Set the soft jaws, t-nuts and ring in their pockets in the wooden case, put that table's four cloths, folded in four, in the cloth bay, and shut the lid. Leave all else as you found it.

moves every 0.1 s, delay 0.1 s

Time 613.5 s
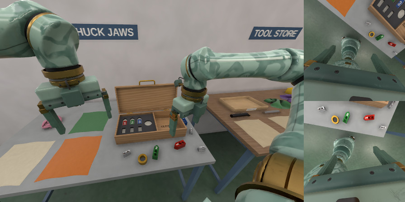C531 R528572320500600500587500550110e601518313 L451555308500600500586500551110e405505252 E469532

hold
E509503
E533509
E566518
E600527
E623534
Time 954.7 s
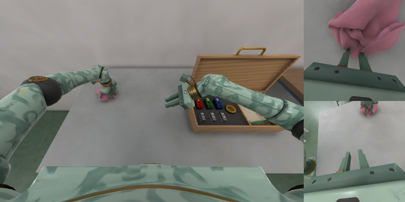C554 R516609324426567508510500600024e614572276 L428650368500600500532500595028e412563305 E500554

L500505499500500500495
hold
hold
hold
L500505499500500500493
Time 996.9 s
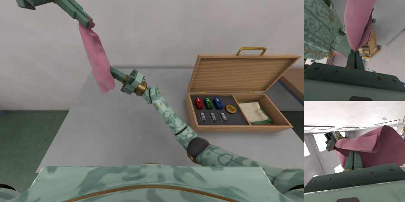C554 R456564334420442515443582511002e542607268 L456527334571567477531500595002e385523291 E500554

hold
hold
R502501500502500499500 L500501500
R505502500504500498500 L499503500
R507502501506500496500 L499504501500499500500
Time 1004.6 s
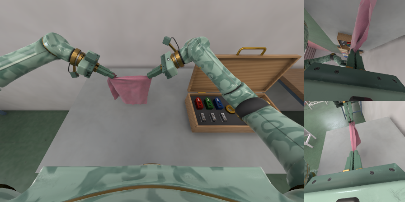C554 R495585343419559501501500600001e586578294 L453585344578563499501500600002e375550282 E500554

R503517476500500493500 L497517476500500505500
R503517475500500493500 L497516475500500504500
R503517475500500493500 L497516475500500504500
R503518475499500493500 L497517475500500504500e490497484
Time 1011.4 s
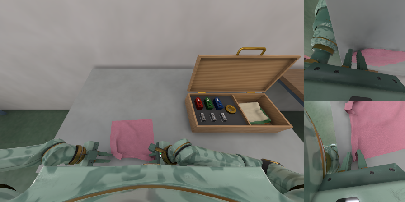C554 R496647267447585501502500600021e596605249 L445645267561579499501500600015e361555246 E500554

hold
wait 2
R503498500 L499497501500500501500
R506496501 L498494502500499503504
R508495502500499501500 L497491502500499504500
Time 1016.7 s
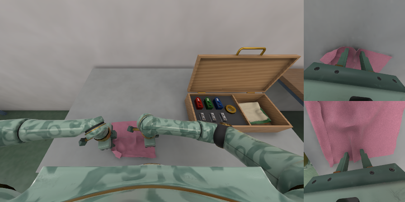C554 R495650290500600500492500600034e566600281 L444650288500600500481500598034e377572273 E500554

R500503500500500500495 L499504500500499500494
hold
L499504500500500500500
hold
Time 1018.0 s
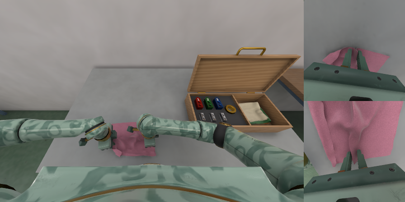C554 R495650290500600500492500600018e566600281 L444650288500600500481500598017e377572273 E500554

hold
R501503500500500500500
hold
R500503500500500500494 L499504500500500500494
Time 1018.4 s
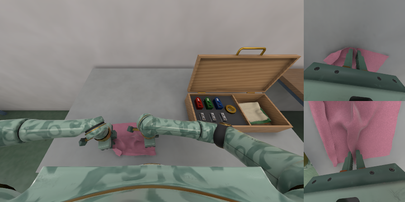C554 R495650290500600500492500600011e566600281 L444650288500600500481500598012e377572273 E500554

R500503500500500500494 L499504500500500500494
hold
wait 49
R501499500 L499500500
R501494500500501500500 L499496500500501500500
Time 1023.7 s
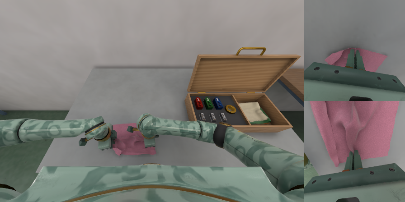C554 R495650290500600500492500600002e566600281 L444649288500600500481500598003e377572273 E500554

R500489500 L499490500500502500495
R501486500500502500500 L500486500500502500500
R501483500500502500500 L500483501500503500500
R501481501500502500500e500494507 L499481502500503500500
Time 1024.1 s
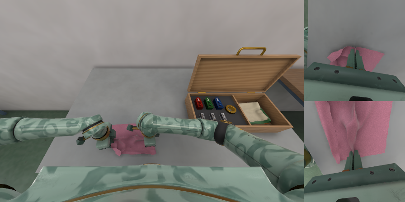C554 R495644290500600500495500600002e567598283 L444644288500600500484500599002e376569274 E500554

R500480502500502500500 L499480504500503500500
R501479502 L500478504500504500500
R501478502500502500500 L499477505500504500500
R502477503 L499477506500505500500
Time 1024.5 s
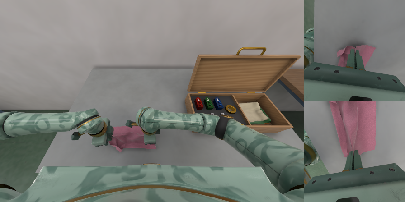C554 R495635291500600500497500600002e567593288 L443635290500600501489499599002e374564274 E500554

R501477505499502499500 L499477508500505501500
R501476507 L500476509500504501500
R501477509500501500500e499483513 L500477511499504500500
R501476511500501500500e500484512 L500477513499504500500
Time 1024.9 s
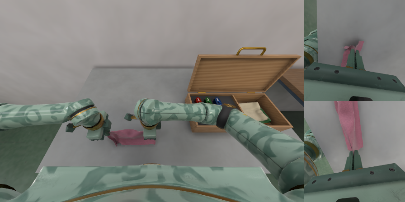C554 R496625294500600500499500600002e567585295 L443625294500600500496500600002e374559277 E500554

R501478514500501500500 L500478516500504500500
R500479518500501500500 L500479519500504500500
R500482521 L500482522
R500484523 L500485524500501500500
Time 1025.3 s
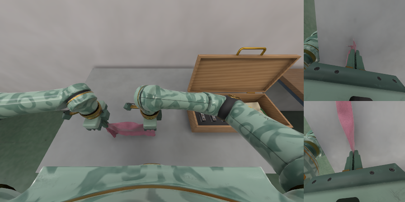C554 R496616301500600500501500600002e567578300 L443617302500600500501500600002e375554280 E500554

R500488527 L500488528501501500500
R500490531e497494503 L500490531
R500493532e495497502 L500493532
R500495532e494498502 L501494532
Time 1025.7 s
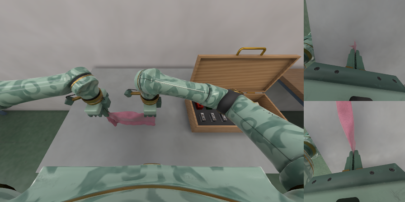C554 R496613312500600499500501600002e566575301 L443613313500600500501500600002e377552283 E500554

R500496533501501500500e493499502 L501496532
R500497532e492499501 L500497531
R500499528e491500500 L500499529
R500499525 L500500525
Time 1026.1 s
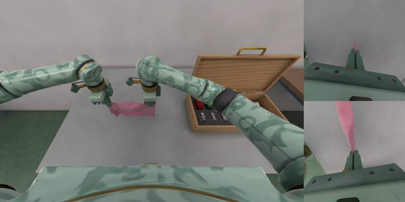C554 R496611326500600499501501600002e562574302 L444611327500600500501500600002e382551289 E500554

R500500521 L500500520
R500500517 L500499517
R500500509 L500499510
R500499503 L500500503
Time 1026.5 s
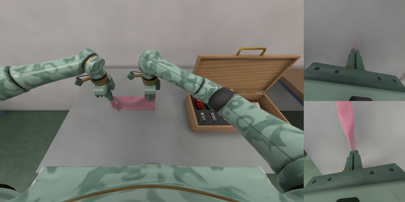C554 R497612333500600499501501600002e560574302 L444611334500600500501500600002e385550292 E500554

hold
hold
hold
hold
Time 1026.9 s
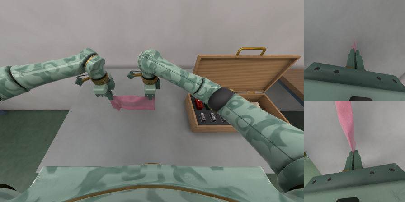C554 R497611334500600500501500600002e560574303 L444611335500600500501500600002e385551292 E500554

hold
hold
hold
hold
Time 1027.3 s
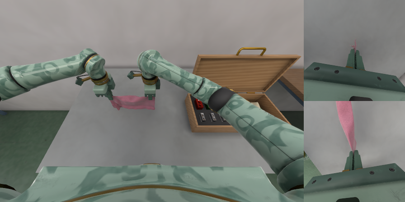C554 R497611334500600500501500600002e560574303 L444611334500600500501500600002e385551292 E500554

hold
hold
hold
hold
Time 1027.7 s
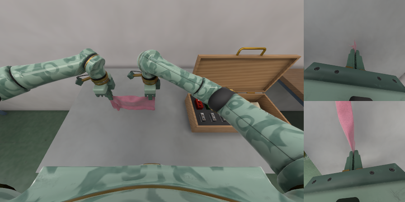C554 R497611334500600500501500600002e560574303 L444611334500600500501500600002e385551292 E500554

hold
hold
hold
hold
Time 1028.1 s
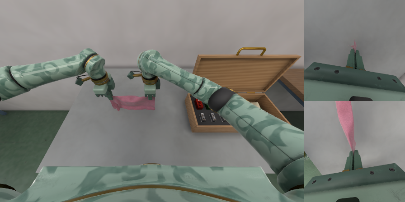C554 R497611334500600500501500600002e560574303 L444611334500600500501500600002e385551292 E500554

hold
R500500494 L500500494
R500501488 L500500488
R500501481 L500501481
R500501476 L500501475
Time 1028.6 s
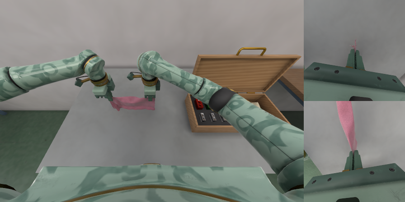C554 R496612330500600500501500600002e561574302 L444612331500600501501499600002e383551290 E500554

R501502471e508504498 L501502471499500500500
R501503468e508505497 L500502468
R501503467e507503498 L500503467
R500503466e505501499 L500502467
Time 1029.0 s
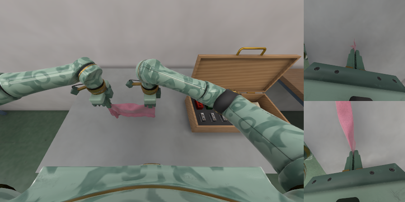C554 R496612320500600501501500600002e564575302 L444612321500600500501500600002e380551287 E500554

R500503466e504501499 L500502467
R500502468e503501499 L500503467
R501502470e501501499 L500503470
R501502473 L500502473
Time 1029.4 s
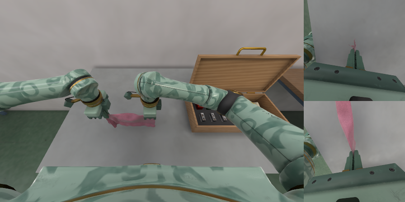C554 R496614305500600501501499600002e567576301 L443614306500600500501500600002e375553281 E500554

R500502479 L501501478
R500501485 L500501485
R500500491 L500500492
hold
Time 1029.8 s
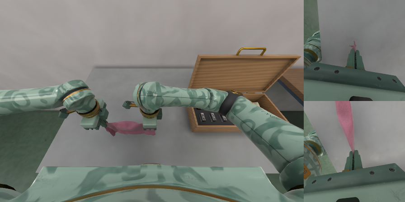C554 R496614297500600500501500600002e567576301 L443614298500600500501500600002e374553279 E500554

hold
hold
hold
hold
